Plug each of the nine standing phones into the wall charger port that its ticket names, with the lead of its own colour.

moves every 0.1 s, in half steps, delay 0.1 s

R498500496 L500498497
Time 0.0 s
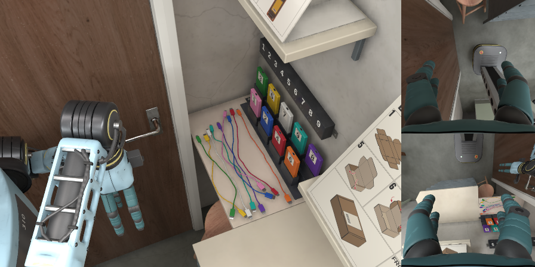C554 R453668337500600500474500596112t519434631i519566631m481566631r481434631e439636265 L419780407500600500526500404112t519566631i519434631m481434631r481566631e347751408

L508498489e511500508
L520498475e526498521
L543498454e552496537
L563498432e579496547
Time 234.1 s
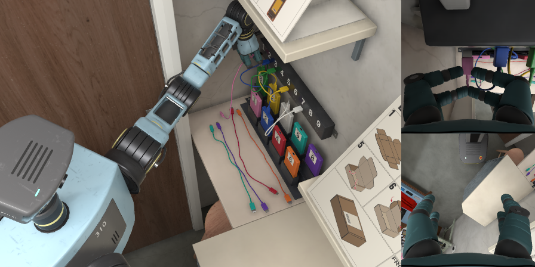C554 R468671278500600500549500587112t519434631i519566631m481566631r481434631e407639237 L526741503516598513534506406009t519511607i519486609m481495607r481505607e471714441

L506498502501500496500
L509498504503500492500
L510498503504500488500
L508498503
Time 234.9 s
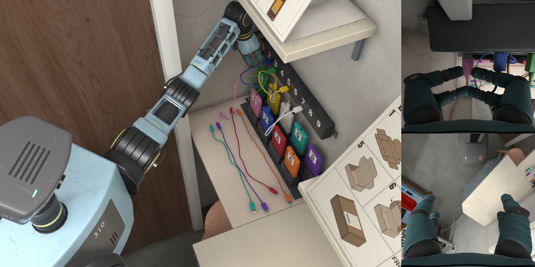C554 R467671278500600500549500587112t519434631i519566631m481566631r481434631e408639237 L528741504522596514535506406009t519511607i519486609m481495607r481505607e471715441

hold
L509500501502500497500
L514502505503500492500
L518502506505500489500
L521502508505500486500
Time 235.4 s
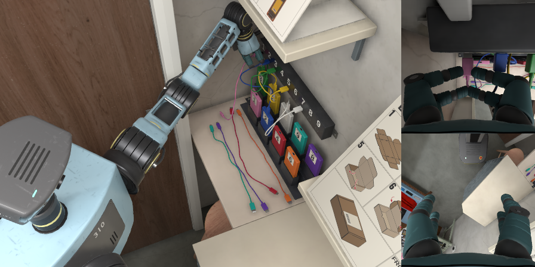C554 R467671278500600500549500587112t519434631i519566631m481566631r481434631e408639237 L528741504524596515535506406009t519511607i519486609m481495607r481505607e471716440

L524504507505500489500
L524504507504500491500
hold
hold
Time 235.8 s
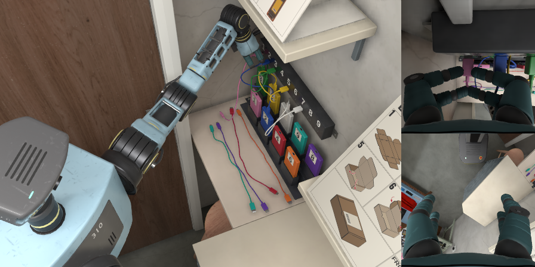C554 R466671278500600500548500587112t519434631i519566631m481566631r481434631e408639237 L529741504530594518535506407009t518511607i519486609m481495607r481505607e470719440

L520504507
hold
hold
hold
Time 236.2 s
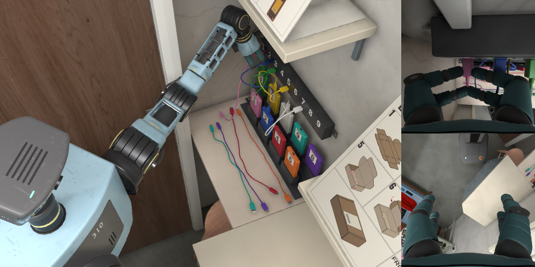C554 R467671278500600500549500587112t519434631i519566631m481566631r481434631e408639237 L531741504531593518535507407009t518511607i519486609m481495607r481505607e470719440

L503498500496500509500
L493496495493500517500t500488492m500515486
L492496497492500519500t500492495i500515488m500509491r500491492
Lt500500499i500504496m500497498r500503499
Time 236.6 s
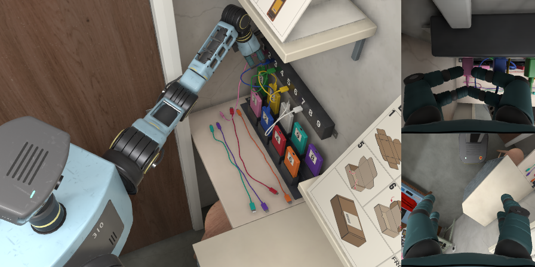C554 R467671278500600500549500587112t519434631i519566631m481566631r481434631e408639237 L530741504529594517535506407009t519511607i519486609m481495607r481505607e471718440

L495496497t500506502i500496500m500487502r500512502
Lt500507502i500495500r500513503
Lt500507502i500495500
Lm500495501
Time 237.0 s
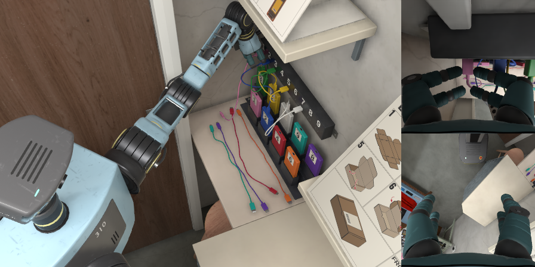C554 R468671278500600500549500587112t519434631i519566631m481566631r481434631e408639237 L530741504524596515535506406016t519516608i519483609m481486608r481513608e472715440

Lt500504501i500499500
Lr500501500
L498498499i500501500
L497496498
L497490498t500501501
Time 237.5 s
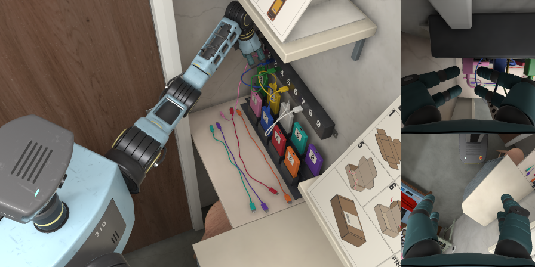C554 R468671278500600500549500587112t519434631i519566631m481566631r481434631e407639237 L529740504523596515535506406023t519520609i519481609m481481609r481519609e472715441

L492484497t500503501i500498500m500497500r500503500
L481478492
L466474486t500500499m500498500r500502500
L444476479
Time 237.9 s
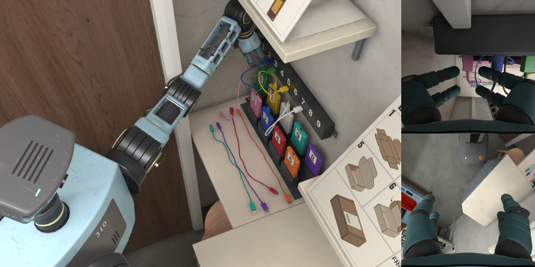C554 R468671278500600500549501587112t519434631i519566631m481566631r481434631e407639237 L528738503523596515535506406027t519523610i519480609m481479609r481521609e471715441

L430480474
L440488477t500499500
hold
L483496493
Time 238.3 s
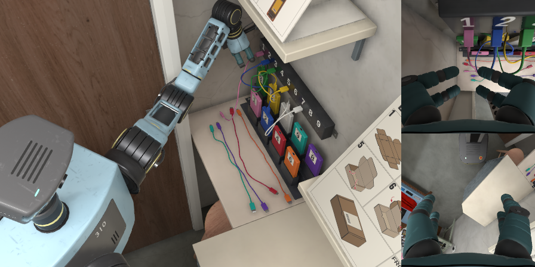C554 R468671278500600500549501587112t519434631i519566631m481566631r481434631e407639237 L519735500524596515535506406026t519521609i519479609m481479609r481521609e466721440

hold
hold
hold
L485498487503494495500
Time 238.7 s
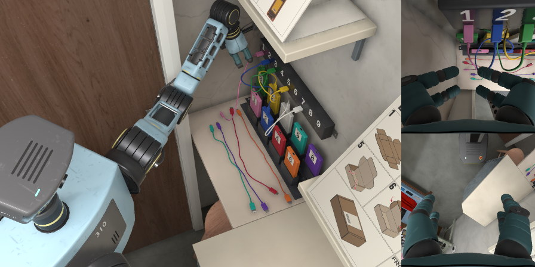C554 R468671278500600500549501587112t519434631i519566631m481566631r481434631e408639237 L518735500523596515535506406026t519521609i519479609m481479609r481521609e465722440

L470500473507486490500e466544483
L455516450515476479500
L444536428522468469500
L438562409526462457500
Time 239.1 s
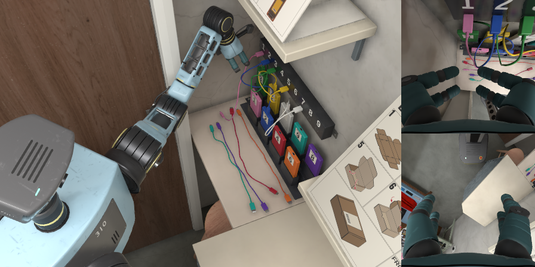C554 R468671278500600499549501587112t519434631i519566631m481566631r481434631e407639237 L514736495528593522543508410026t519521609i519479609m481479609r481521609e461728437

L437582399527458448500
L442600399522454445500
L449612407514452446500
L458624425501448451500
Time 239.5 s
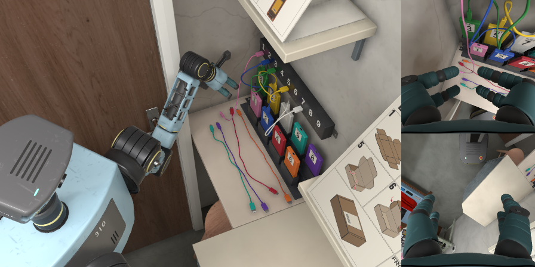C554 R468671278500600499549501587112t519434631i519566631m481566631r481434631e408639237 L505750481544578544565506425026t519521609i519479609m481479609r481521609e448753413

L464632447486444461500e492536322
L476638483469438475500e526516395
L487640515453436493500
L498634550440434511500
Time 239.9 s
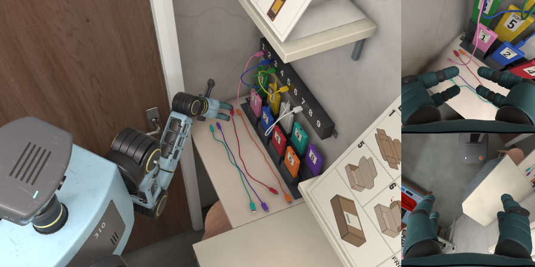C554 R468671278500600500549500587112t519434631i519566631m481566631r481434631e408639237 L499771474544573552585485449026t519521609i519479609m481479609r481521609e445761383

L510626576433434528500
L515610592432436540500
L518596594437442546500
L515578579451452541500
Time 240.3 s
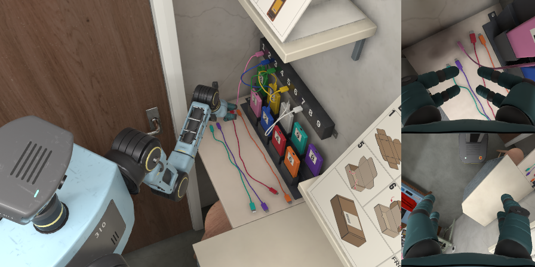C554 R468671278500600500549500587112t519434631i519566631m481566631r481434631e408639237 L501793485517593532598486489026t519521609i519479609m481479609r481521609e460759395

L508564557468462531500
L500550534482476519500
L497538518493488510500
L495522507
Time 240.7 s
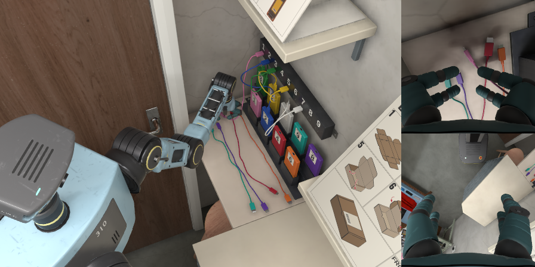C554 R468671279500600500549500587112t519434631i519566631m481566631r481434631e407639237 L502804494496599515599503510026t519521609i519479609m481479609r481521609e472747415

L496510502
hold
hold
hold
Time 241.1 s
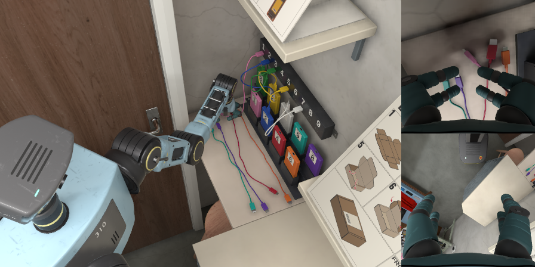C554 R468671278500600500549500587112t519434631i519566631m481566631r481434631e408639237 L502807495494599515599504511026t519521609i519479609m481479609r481521609e472745417

L497498500
hold
hold
L500502503498486499500
L505506506498474496500
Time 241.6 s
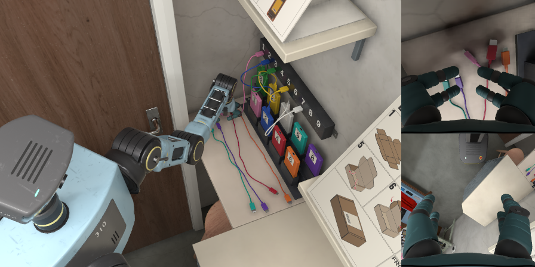C554 R468671278500600500549500587112t519434631i519566631m481566631r481434631e408639237 L502807495494599515599504511026t519521609i519479609m481479609r481521609e473745418

L509508509496464495500
L507510510495460494500
L507510510495460494500
L507510510495460494500
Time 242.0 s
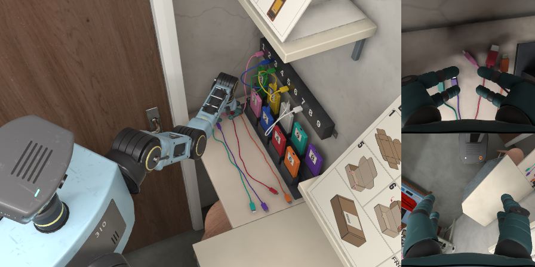C554 R468671278500600500549500587112t519434631i519566631m481566631r481434631e408639237 L503808496494599512596502527026t519521609i519479609m481479609r481521609e475742421

L507508510496460495500
L506510509496460495500
L504512505498472496500
L502514501500484497500
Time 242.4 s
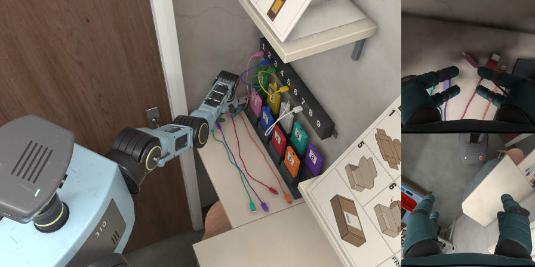C554 R468671278500600500549500587112t519434631i519566631m481566631r481434631e407639237 L505810498495600508588501548026t519521609i519479609m481479609r481521609e477735426

L500510500
hold
hold
hold
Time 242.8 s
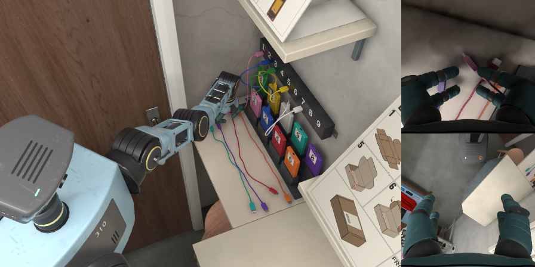C554 R468671278500600500549500587112t519434631i519566631m481566631r481434631e407639237 L505812498495600507584500554026t519521609i519479609m481479609r481521609e477732429

L497498498
hold
hold
hold
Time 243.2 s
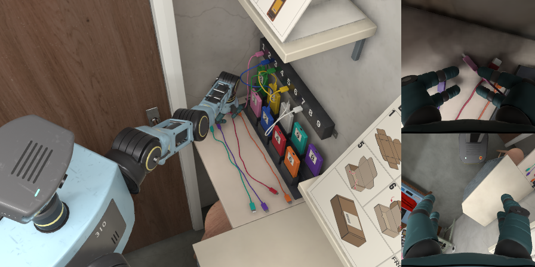C554 R468671278500600500549500587112t519434631i519566631m481566631r481434631e407639237 L505812498495600507584500554026t519521609i519479609m481479609r481521609e477732429

L499500502503490495500i500501500m500501500r500499500
L501500506507482490500t500499500
L503500510509476484500
L505500511510472483500
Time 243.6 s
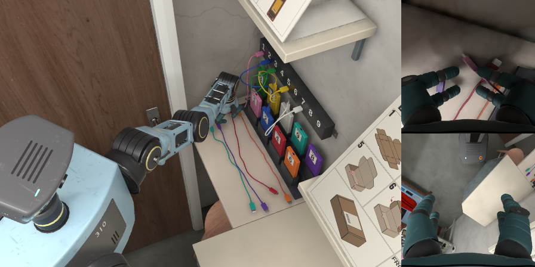C554 R468671278500600500549501587112t519434631i519566631m481566631r481434631e407639237 L505813499497600509582498557025t519521609i519480609m481480609r481521609e477733428

L505500511510472483500
L505502511512472484500
L503506507508480489500
L499508504t500495500i500505500m500505500r500495500
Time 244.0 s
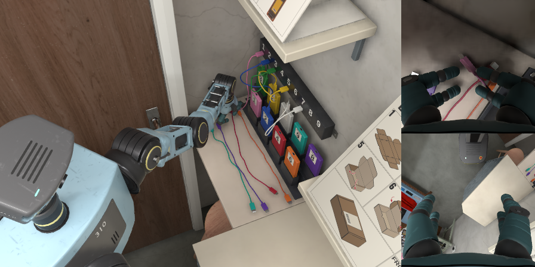C554 R468671278500600500549501587112t519434631i519566631m481566631r481434631e407639237 L507813501505599514572487569024t519520609i519480609m481480609r481520609e476737425

L497508500502496497500
Lt500495500i500505500m500504501r500495500
L498506499t500495500i500505500m500504501r500495500
L498506499t500500501i500505500m500504501r500495500
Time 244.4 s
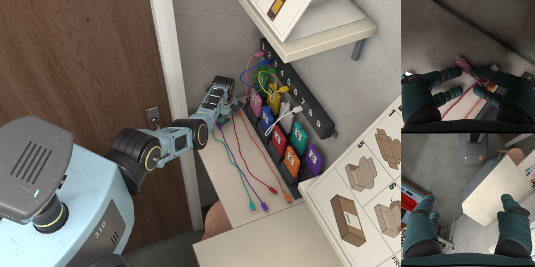C554 R468671278500600500549500587112t519434631i519566631m481566631r481434631e408639237 L507814501507598517567483572014t519515609i519485609m481485608r481515609e476738424

Lt500501500i500499500m500504501r500495500
Li500499500m500504502r500495500
L498502499m500504501r500495500
L500496497m500504501r500495500
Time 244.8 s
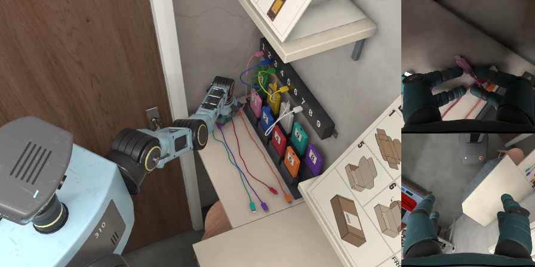C554 R468671278500600500549500587112t519434631i519566631m481566631r481434631e408639237 L507814501507598517567483572014t519515609i519485609m481490608r481510609e476738424

L501488491m500504501r500495500
L503478485m500505500r500494499
L505468476m500505500r500494499
L507464470m500506499r500494499
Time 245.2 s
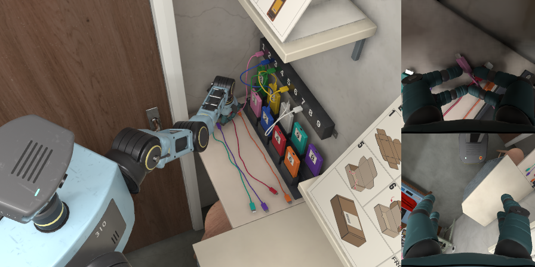C554 R468671279500600499549501587112t519434631i519566631m481566631r481434631e408639237 L508813500507598517568483572015t519515609i519484609m481493610r481507610e477740422

L506472475t500499500i500502499m500503498r500497497
L503482485t500496498i500507496m500507494r500493493
Lt500495500i500505500m500506498r500494497
Lt500495500i500504500
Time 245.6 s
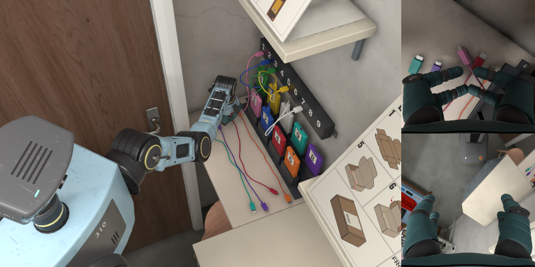C554 R468671278500600500549500587112t519434631i519566631m481566631r481434631e407639237 L509808497507598517568483572011t519514609i519486608m481494611r481506611e478743417

Lt500496501i500504501m500501498r500498498
Lt500495500i500504501r500499497
Lt500495500i500504501m500501497
Lt500500499i500501500m500502497r500497497
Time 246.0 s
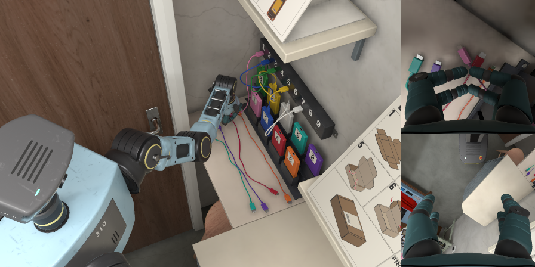C554 R468671278500600499549501587112t519434631i519566631m481566631r481434631e407639237 L509808497507598517568483572000t519507609i519492609m481494611r481507611e478743416

Lt500498498i500504497m500506495r500494495
Lt500499499i500502498m500504497r500496497
Lt500497498i500505496m500507495r500493494
Lt500499500i500501499m500503498r500497498
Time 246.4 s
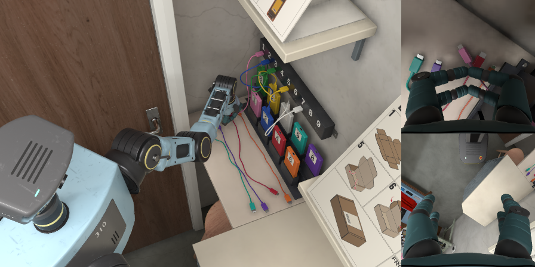C554 R468671278500600500549500587112t519434631i519566631m481566631r481434631e407639237 L509808496507598517568483572000t519506608i519494608m481494609r481506610e478743416

Lm500502498
Lr500498498
Lt500500499
Lm500502498
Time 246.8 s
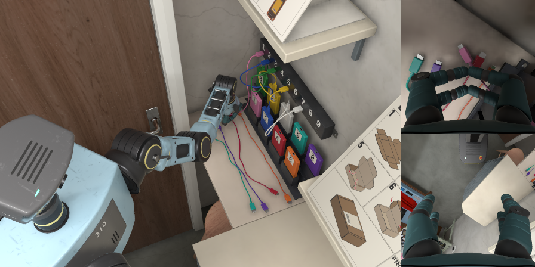C554 R468671278500600500549501587112t519434631i519566631m481566631r481434631e407639237 L509808497507598517568483572000t519506609i519493608m481494609r481506610e478743416

hold
Lt500499500
Lr500498498
hold
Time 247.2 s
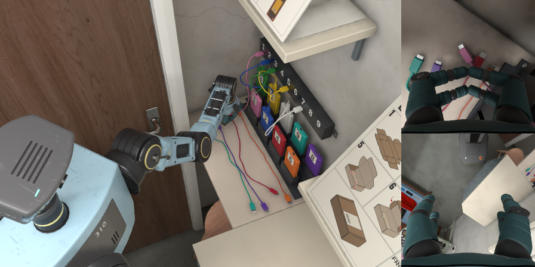C554 R468671278500600500549500587112t519434631i519566631m481566631r481434631e407639237 L509808497507598517568483572000t519507608i519493608m481494609r481506609e478743416

hold
hold
Lm500501498
Lr500498498
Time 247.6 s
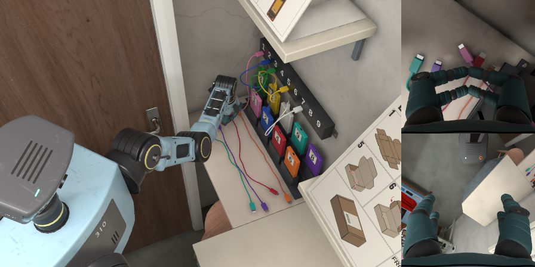C554 R468671278500600500549500587112t519434631i519566631m481566631r481434631e407639237 L509808497507598517568483572000t519507609i519493608m481494609r481507609e478743416

hold
hold
Lm500502499
Lr500499499
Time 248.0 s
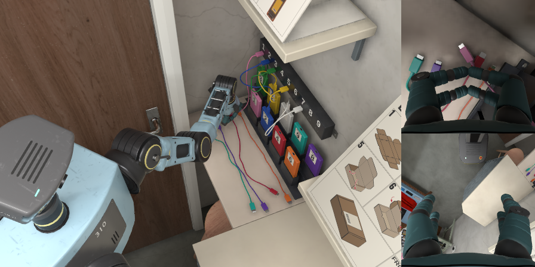C554 R468671278500600500549500587112t519434631i519566631m481566631r481434631e407639237 L509808497507598517568483572000t519507609i519493608m481493608r481506609e478743416

hold
hold
hold
hold
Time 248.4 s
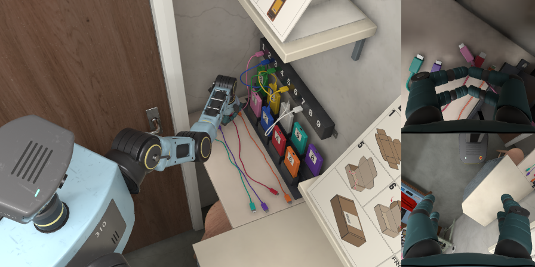C554 R468671278500600500549500587112t519434631i519566631m481566631r481434631e407639237 L509808497507598517568483572000t519507609i519493608m481494608r481507609e478743416

hold
hold
hold
hold
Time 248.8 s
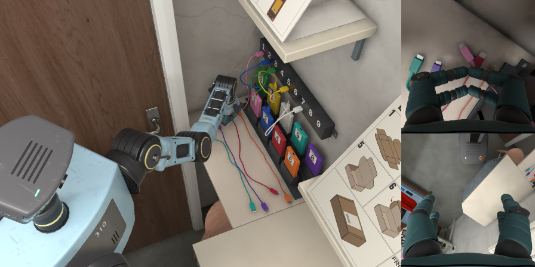C554 R468671278500600500549500587112t519434631i519566631m481566631r481434631e407639237 L509808497507598517568483572000t519507609i519493608m481494608r481507609e478743416

hold
hold
hold
hold
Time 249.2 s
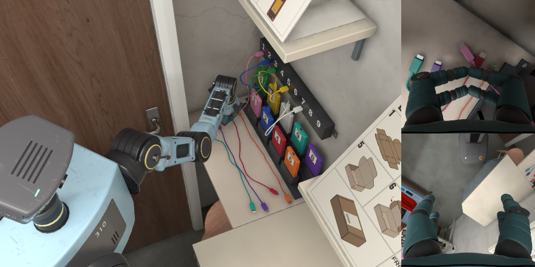C554 R468671278500600500549500587112t519434631i519566631m481566631r481434631e407639237 L509808497507598517568483572000t519507609i519493608m481494608r481507609e478743416

L497498498500506500500
L487494493500534507500t500501500i500500499m500499500r500500499
L478490489500570514500t500506500i500494500m500492500r500508500
L472490487496596519500t500512501i500489501m500485501r500514501
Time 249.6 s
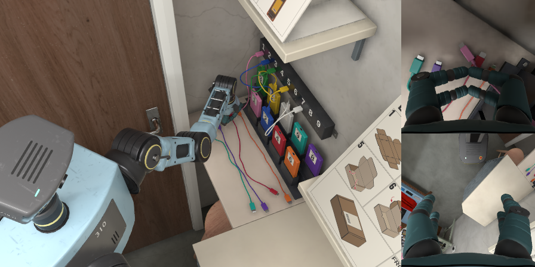C554 R468671278500600500549501587112t519434631i519566631m481566631r481434631e407639237 L508808496507598516571484568000t519507609i519493608m481493608r481507609e478744416

L470492486492608521500t500512501i500488501m500486501r500514501
L472496487488612521500
L475500490486614520500m500496500r500504500
L477502491483616517500m500499500
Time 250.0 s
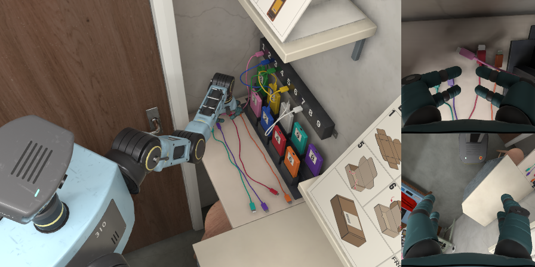C554 R468671278500600500549500587112t519434631i519566631m481566631r481434631e407639237 L504807494503599511598495520021t519519610i519482609m481479609r481520610e473744418

L480502490482616514500
L481502492482616512500m500501500r500499500
L483502493483614507500
L485502494482614504500
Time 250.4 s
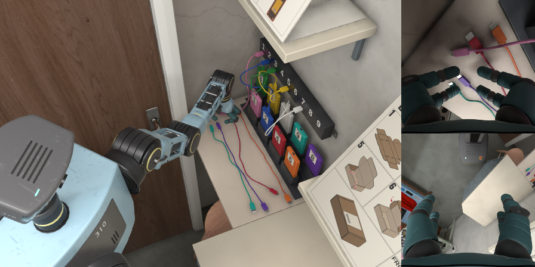C554 R468671278500600500549500587112t519434631i519566631m481566631r481434631e408639237 L501808493497600501590503457024t519520610i519480609m481478609r481522610e470741424

L487502493482616502500m500501500
L489500495481616499500r500499500
L491500496482616497500
L492498497482616494500
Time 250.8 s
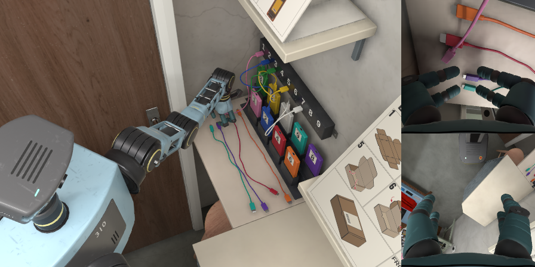C554 R468671278500600500549500587112t519434631i519566631m481566631r481434631e407639237 L499808492493600494546498411024t519520610i519480609m481479609r481521609e469737428

L497498498483616493500
L497496498484616491500
L498496499485616490500
L500494500489616487500
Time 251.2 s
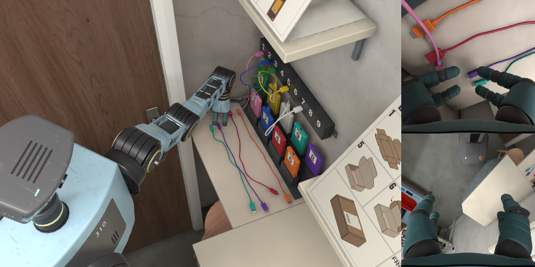C554 R468671278500600500549500587112t519434631i519566631m481566631r481434631e407639237 L499808491491599489483488402024t519520610i519480609m481480609r481520609e469732432

L501494498489616487500
L504492501492616487500
L504492501492616487500
L506492502495616487500
